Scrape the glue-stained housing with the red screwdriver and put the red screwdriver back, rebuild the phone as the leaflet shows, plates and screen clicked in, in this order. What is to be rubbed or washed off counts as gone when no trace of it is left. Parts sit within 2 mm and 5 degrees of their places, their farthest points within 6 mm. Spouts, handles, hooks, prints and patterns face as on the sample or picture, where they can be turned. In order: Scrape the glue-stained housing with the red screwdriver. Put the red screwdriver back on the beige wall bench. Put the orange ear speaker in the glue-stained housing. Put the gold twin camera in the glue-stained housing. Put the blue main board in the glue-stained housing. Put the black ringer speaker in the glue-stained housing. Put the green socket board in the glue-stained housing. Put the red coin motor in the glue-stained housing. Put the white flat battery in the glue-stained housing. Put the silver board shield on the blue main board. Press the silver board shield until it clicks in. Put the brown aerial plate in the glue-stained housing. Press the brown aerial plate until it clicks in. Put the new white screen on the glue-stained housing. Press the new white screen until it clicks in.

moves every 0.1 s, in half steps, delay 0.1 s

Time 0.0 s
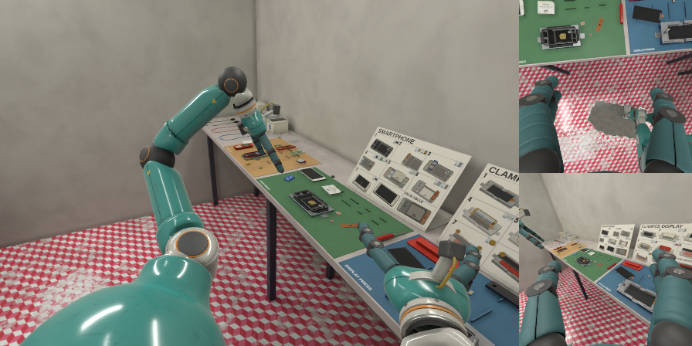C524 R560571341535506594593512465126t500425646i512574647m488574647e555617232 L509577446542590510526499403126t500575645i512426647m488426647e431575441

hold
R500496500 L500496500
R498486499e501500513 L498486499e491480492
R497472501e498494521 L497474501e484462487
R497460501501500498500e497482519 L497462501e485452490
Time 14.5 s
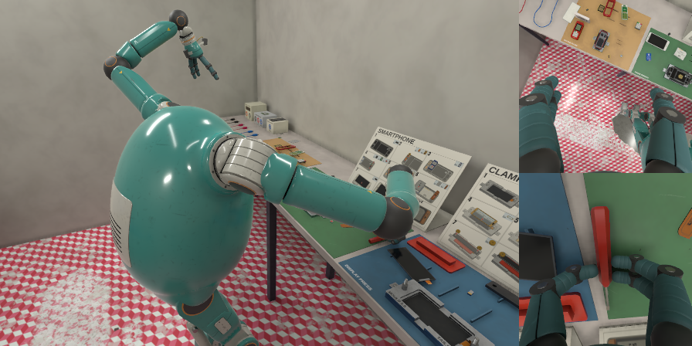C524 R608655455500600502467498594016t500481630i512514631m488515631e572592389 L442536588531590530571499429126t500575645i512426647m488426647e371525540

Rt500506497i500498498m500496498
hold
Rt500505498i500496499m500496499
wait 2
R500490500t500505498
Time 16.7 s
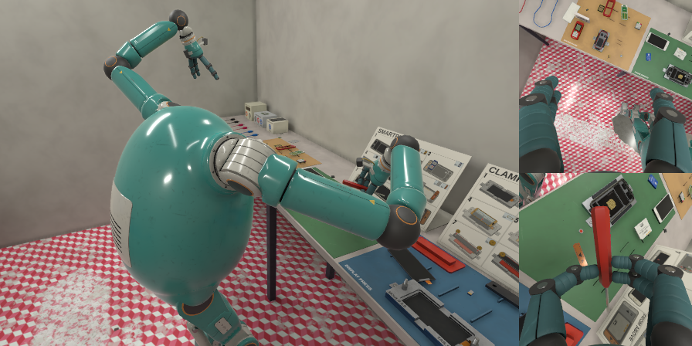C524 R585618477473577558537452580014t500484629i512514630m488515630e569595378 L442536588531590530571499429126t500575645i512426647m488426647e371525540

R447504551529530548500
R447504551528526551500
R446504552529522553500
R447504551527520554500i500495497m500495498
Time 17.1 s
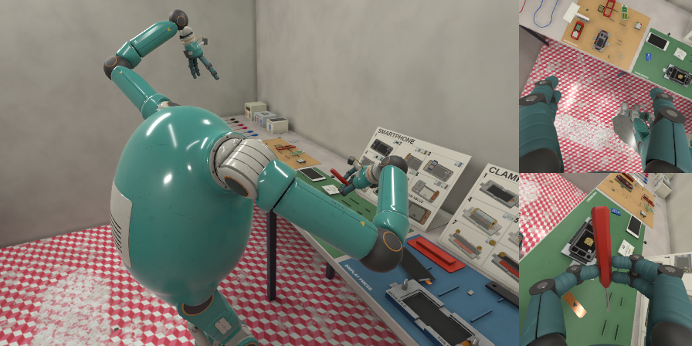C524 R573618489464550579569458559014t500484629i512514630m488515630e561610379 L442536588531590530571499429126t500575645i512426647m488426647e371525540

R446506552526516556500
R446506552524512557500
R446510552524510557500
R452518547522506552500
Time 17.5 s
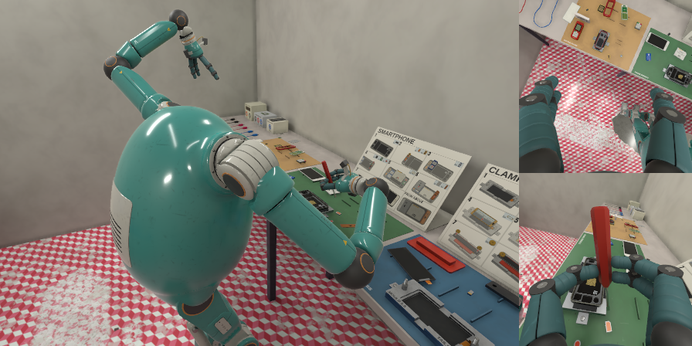C524 R561619501459517590588482544014t500484629i512514630m488514630e548626385 L443536588531590530571499429126t500575645i512426647m488426647e371525540

R461530538519502542500
R475532522512500523500
R490526507504500509500
R498514501
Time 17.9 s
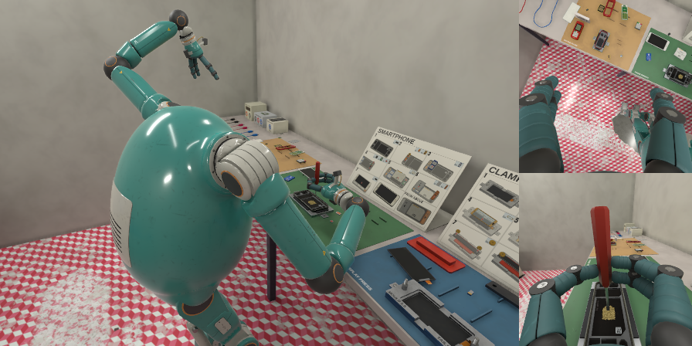C524 R554624507459496591591500541014t500484629i512514630m488514630e538634392 L442536588531590530571499429126t500575645i512426647m488426647e371525540

hold
R500502500499500498500
hold
Rt500507497i500494497m500494497
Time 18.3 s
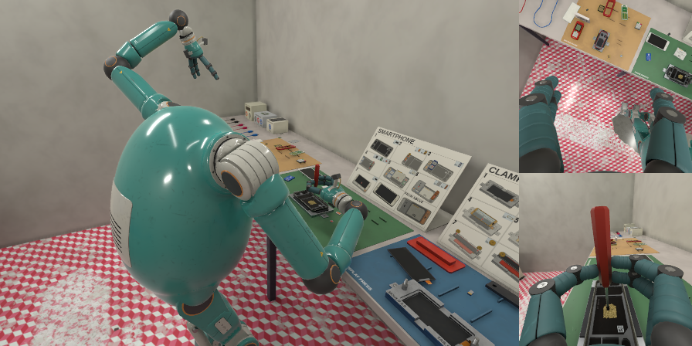C524 R554625507459496591591500541014t500484629i512514630m488514630e538634392 L442536588531590530571499429126t500575645i512426647m488426647e371525540

R497502499t500512494i500490495m500489495
R497506499t500517490i500486492m500485492
R495512498498502501500e498500492
R491518496t500517490i500485492
R491522496498502501500
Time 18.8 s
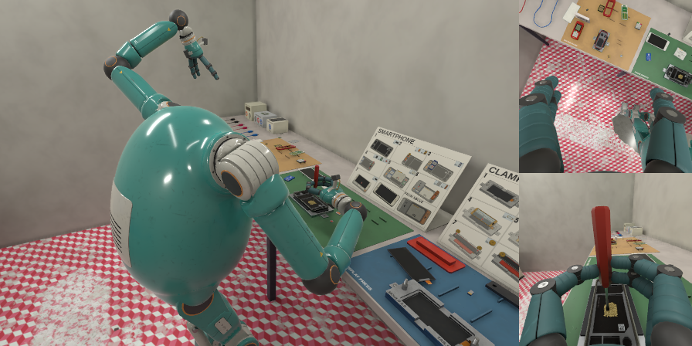C524 R554627507460496591592501540012t500485629i512513629m488513629e537634390 L442536588531590530571499429126t500575645i512426647m488426647e371525540

R492522497t500517489i500486493
R495516498
R497510499t500518488i500488495m500488495
R500504500
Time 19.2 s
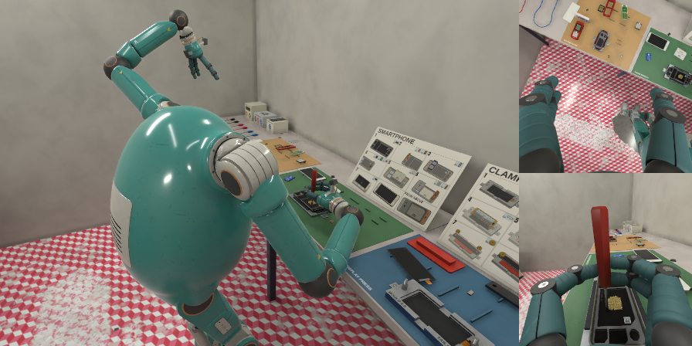C524 R552631506460497592592502540010t500484630i512511628m488511628e535635390 L443536588531590530571499429126t500575645i512426647m488426647e371525540

hold
Rt500519487
R500500500
hold
R501502502
R500502504
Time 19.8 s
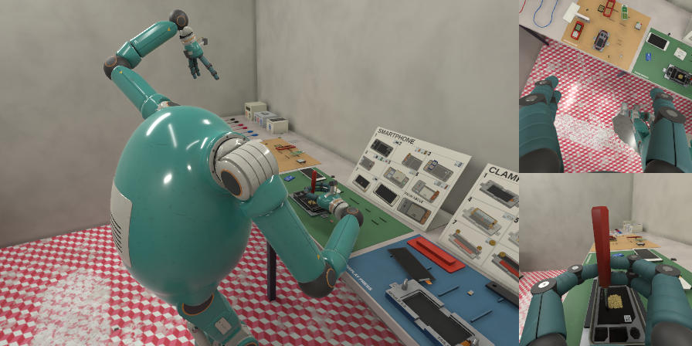C524 R552632506460497592592502540010t500485630i512511629m488512629e535635390 L442536588531590530571499429126t500575645i512426647m488426647e371525540

R494502514
R490502525
R490502530
R488504529t500519486i500488495
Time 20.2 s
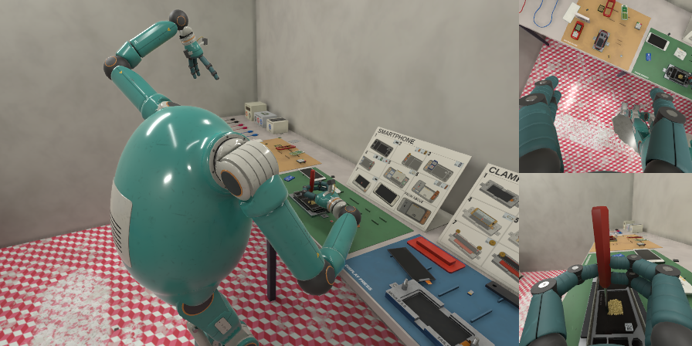C524 R551632511460497592592501540010t500485630i512511629m488512629e535635394 L442536588531590530571499429126t500575645i512426647m488426647e371525540

R488504529
R490504525
R498504505
R509502482
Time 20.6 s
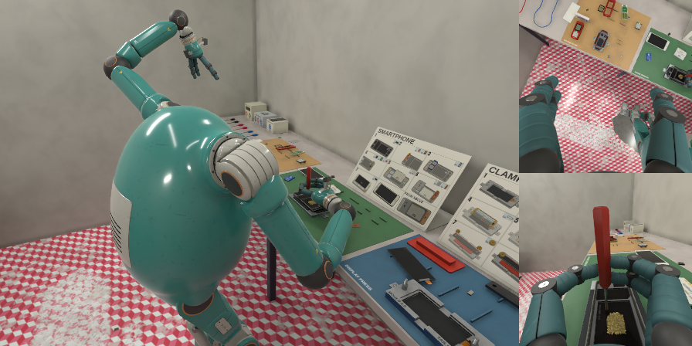C524 R549632515460497592592501540010t500485630i512512629m488512629e535636397 L442536588531590530571499429126t500575645i512426647m488426647e371525540

R514502470
R516502470
R516502470
R514502470
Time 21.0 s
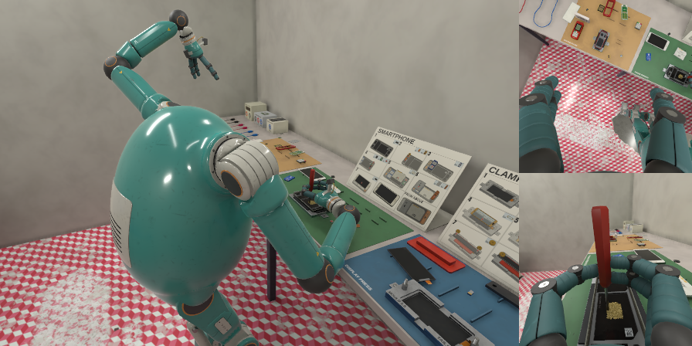C524 R552632509460497592592502540010t500485630i512512629m488512629e535635393 L442536588531590530571499429126t500575645i512426647m488426647e371525540

R508502480
hold
Rt500519485
hold
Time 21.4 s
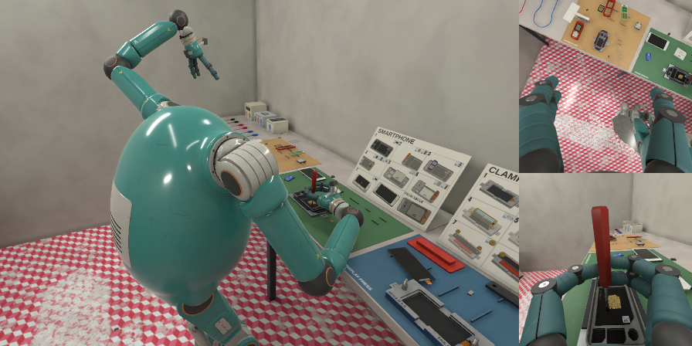C524 R553632507460497592592502540010t500485630i512512629m488512629e535635391 L442536588531590530571499429126t500575645i512426647m488426647e371525540

R500502500
R496502511
R493502521
R489502528
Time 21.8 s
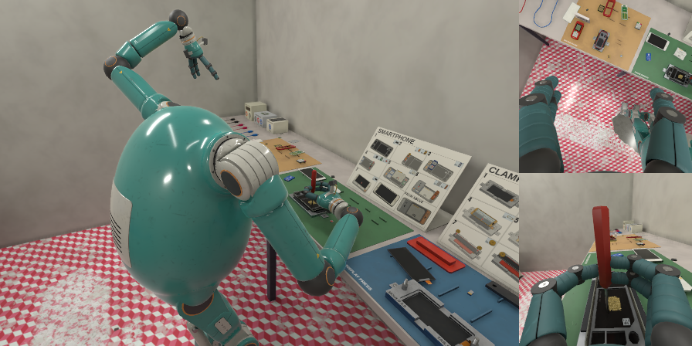C524 R552632509460497592592501540010t500485630i512512629m488512629e535635393 L442536588531590530571499429126t500575645i512426647m488426647e371525540

R487502527
R488502526
R492502524
R500502504
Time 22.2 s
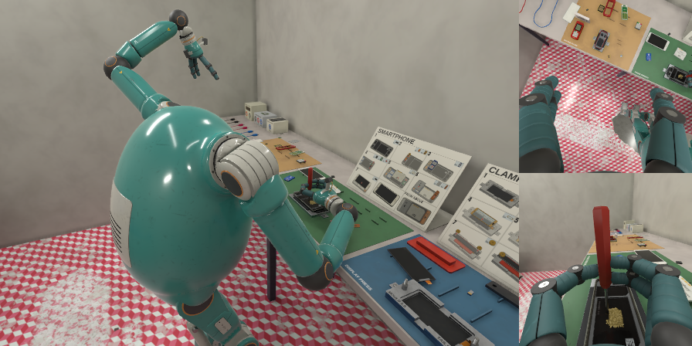C524 R550632515460497592592502540010t500485630i512512630m488512629e535636397 L442536588531590530571499429126t500575645i512426647m488426647e371525540

R509502482
R514502470
R515502468
R516502470
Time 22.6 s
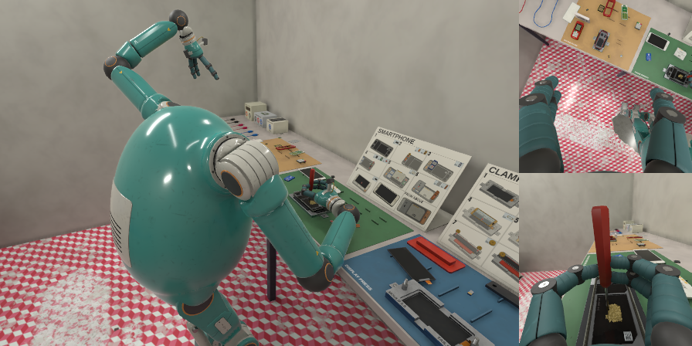C524 R552632510460497592592502540010t500485630i512512629m488512629e535636394 L442536588531590530571499429126t500575645i512426647m488426647e371525540

R513502473
R505502493
R494502514t500519484i500489496m500488495
R489500528
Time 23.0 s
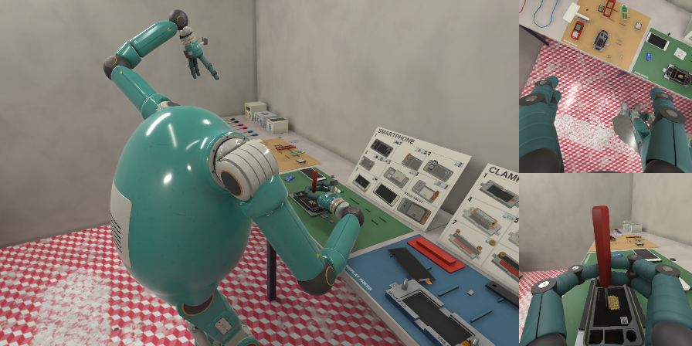C524 R553632509460497592592501540010t500485630i512512630m488512629e535635393 L442536588531590530571499429126t500575645i512426647m488426647e371525540

R488500530
R488502530i500487494
R490502525
R500500504
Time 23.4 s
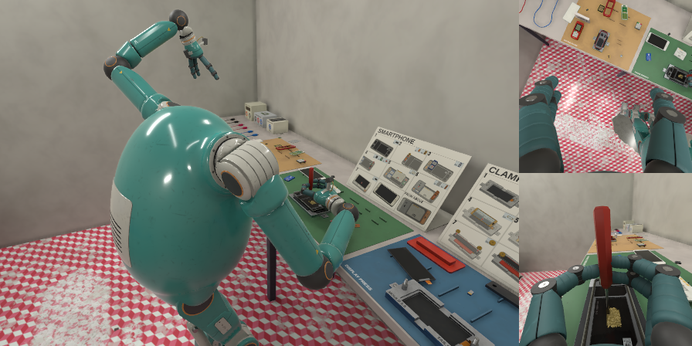C524 R550632515460497592592502540010t500486629i512513631m488513630e535636398 L442536588531590530571499429126t500575645i512426647m488426647e371525540

R509500482
R514502470
R514502470t500517486m500486493
R514502470
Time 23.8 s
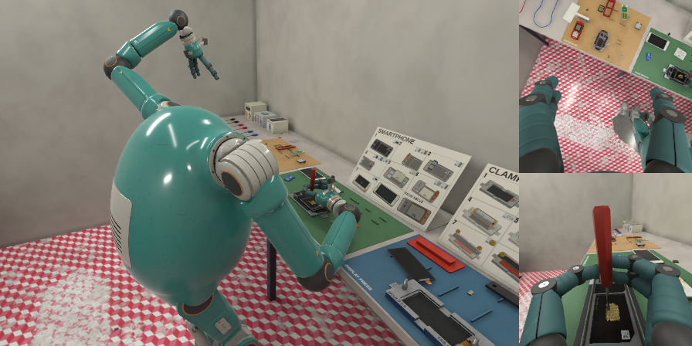C524 R553632511460497592592502540010t500486629i512513631m488513631e535636394 L442536588531590530571499429126t500575645i512426647m488426647e371525540

R512502474
R504502494
R495502516
R489502528
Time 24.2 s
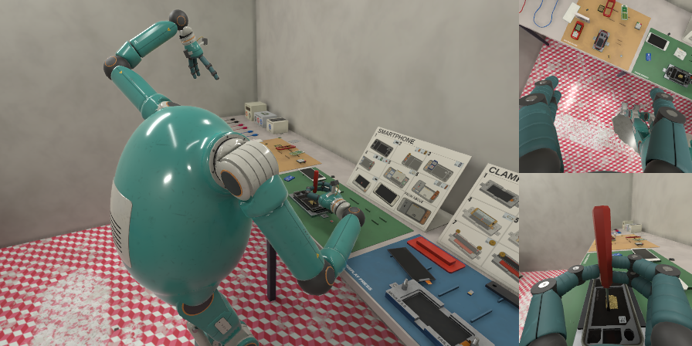C524 R553632509460497592592501540010t500486628i512513631m488513631e535635394 L442536588531590530571499429126t500575645i512426647m488426647e371525540

R491500527
R499502507
R508502485
R513500473
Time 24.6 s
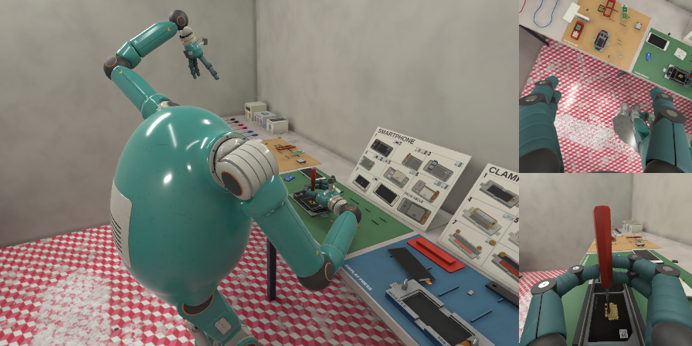C524 R553632511460497592592502540010t500486628i512513631m488513631e535635395 L442536588531590530571499429126t500575645i512426647m488426647e371525540

R512500476
R503502496
R494502519t500517487i500486492m500485491
R487500531
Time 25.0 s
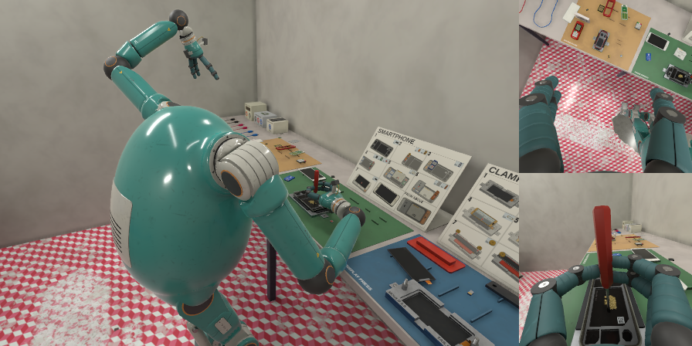C524 R554632510460497592592502540010t500486628i512513631m488513631e535635394 L442536588531590530571499429126t500575645i512426647m488426647e371525540

R487500531
R488502533
R489502528
R498500505
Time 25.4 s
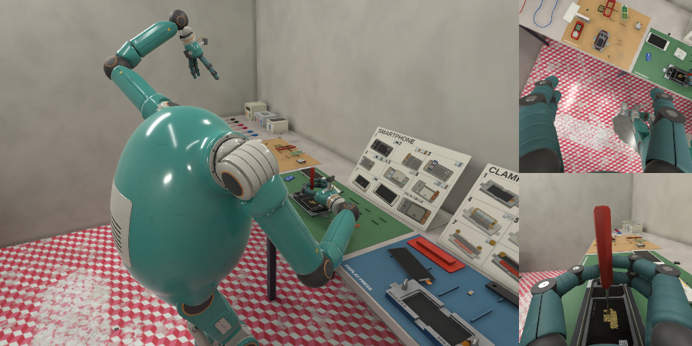C524 R551632516460497592592502540009t500486628i512513631m488513630e535636399 L442536588531590530571499429126t500575645i512426647m488426647e371525540

R509502482t500516488m500486492
R514502470
R515502468
R517502467
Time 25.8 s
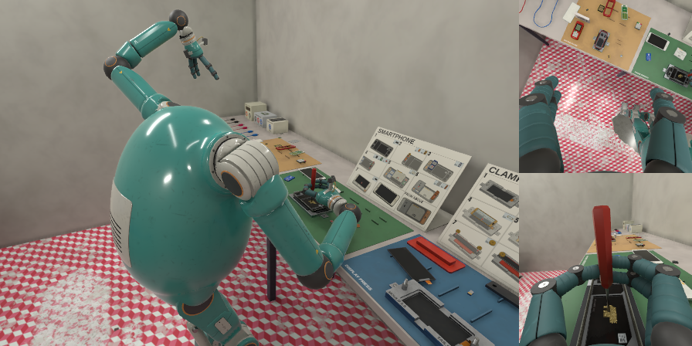C524 R553632512460497592592501540010t500486628i512513630m488513630e535636396 L442536588531590530571499429126t500575645i512426647m488426647e371525540

R514502470
R504502494
R494500519
R488500530
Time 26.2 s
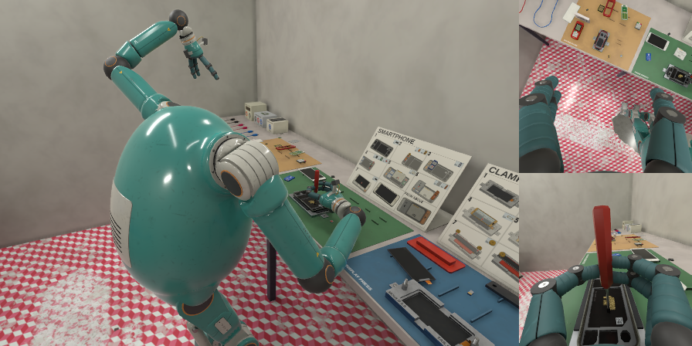C524 R554632511460497592592502540009t500486628i512513630m488513630e535635395 L442536588531590530571499429126t500575645i512426647m488426647e371525540

R486500534
R486500534
R489502528
R500500504
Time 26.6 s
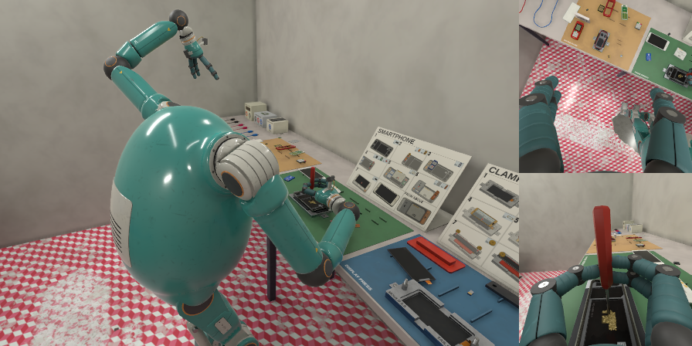C524 R552632517460497592592502540009t500486628i512513630m488513630e535636400 L442536588531590530571499429126t500575645i512426647m488426647e371525540

R509500482
R515502468
R516502465
R515502468t500516489i500486492
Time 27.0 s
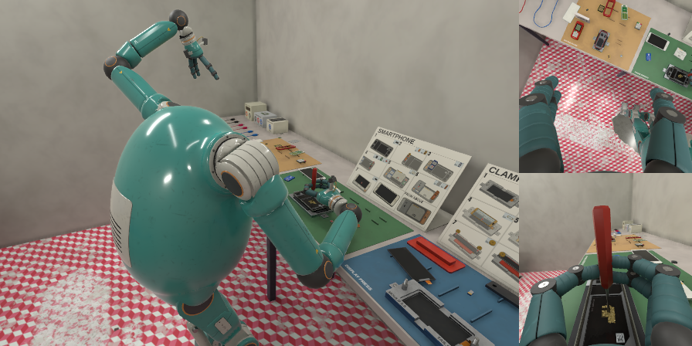C524 R554632512460497592592501540010t500486628i512513630m488513630e535636396 L442536588531590530571499429126t500575645i512426647m488426647e371525540

R513502473
R504502496
R494502519
R487502531
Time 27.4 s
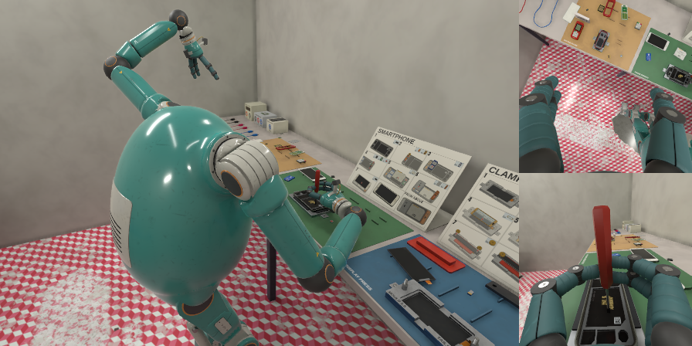C524 R555632511460497592592501540010t500486628i512512630m488513630e535635396 L442536588531590530571499429126t500575645i512426647m488426647e371525540

R486500534
R486502534
R488502530
R499500507
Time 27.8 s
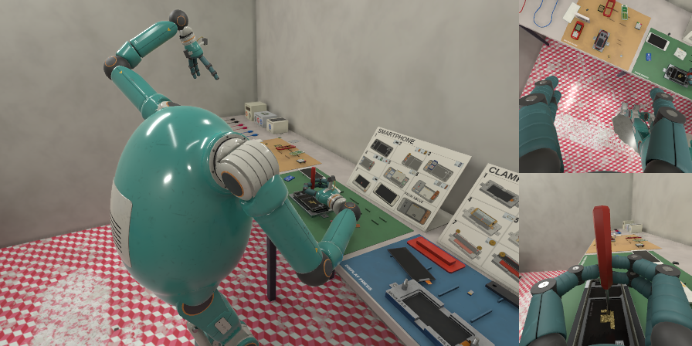C524 R552632517460497592592501540010t500486628i512512630m488512630e535635401 L442536588531590530571499429126t500575645i512426647m488426647e371525540

R509500482
R515502468
R515502468
R515502468
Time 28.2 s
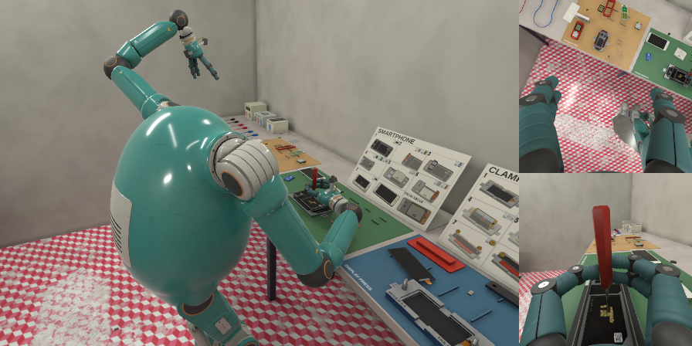C524 R555632512460497592592502540010t500486628i512512630m488513630e535636397 L442536588531590530571499429126t500575645i512426647m488426647e371525540

R514502470
R511502481
hold
hold
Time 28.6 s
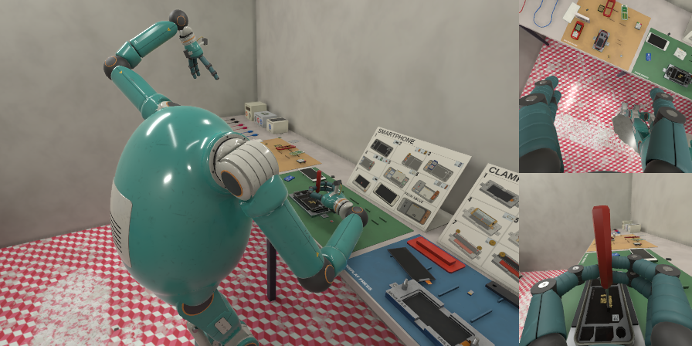C524 R557632508460497592592502540010t500486628i512512630m488513630e535635394 L442536588531590530571499429126t500575645i512426647m488426647e371525540

hold
R496500506
R492502515
R489502523t500516490i500486492
R488500526
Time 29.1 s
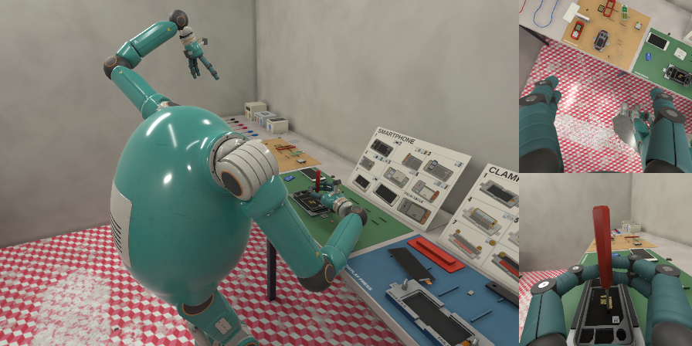C524 R555632511460497592592501540010t500486628i512512630m488512630e535635396 L442536588531590530571499429126t500575645i512426647m488426647e371525540

R488500526
R488500526
R488500526
R487500527
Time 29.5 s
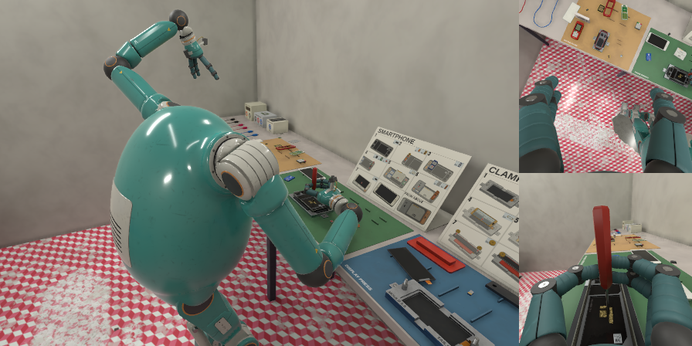C524 R553632515460497592592502540010t500486629i512512630m488512630e535636400 L442536588531590530571499429126t500575645i512426647m488426647e371525540

R494502514
R506502490
R513502473
R517502467
